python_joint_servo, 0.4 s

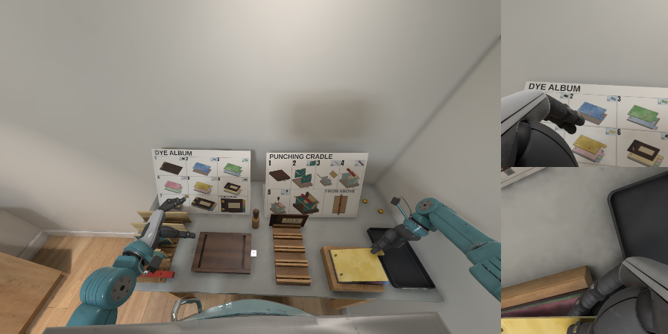R joints 27 50 -32 39 86 -94 38, 286 -442 89, -42 86 -28, 6 -28 -96, 0, tips 15 41 124, 23 54 125, 7 53 126. L joints -31 12 2 132 27 -29 32, 360 191 230, 49 -60 -63, -87 -39 -31, 96, tips 15 12 123, 21 -106 124, 4 -106 125. Torso joints 507. Base. Camera 101 -3 716, 70 -2 -72, -3 -100 0
right.servo_j([0.466, 0.871, -0.566, 0.684, 1.506, -1.643, 0.655])
right.gripper.move(0.000)
right.move_thumb(0.015, 0.041, 0.124)
right.move_index(0.023, 0.054, 0.125)
right.move_middle(0.007, 0.053, 0.126)
left.servo_j([-0.543, 0.205, 0.035, 2.304, 0.479, -0.507, 0.557])
left.gripper.move(0.096)
left.move_thumb(0.015, 0.012, 0.123)
left.move_index(0.021, -0.106, 0.124)
left.move_middle(0.004, -0.106, 0.125)
torso.move(0.507)
base.move(0.000, 0.000, 0.000)

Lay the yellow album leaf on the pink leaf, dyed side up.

right.servo_j([0.411, 0.919, -0.590, 0.888, 1.444, -1.597, 0.866])
right.gripper.move(0.003)
right.move_thumb(0.016, 0.038, 0.125)
right.move_index(0.023, 0.058, 0.125)
right.move_middle(0.007, 0.055, 0.126)
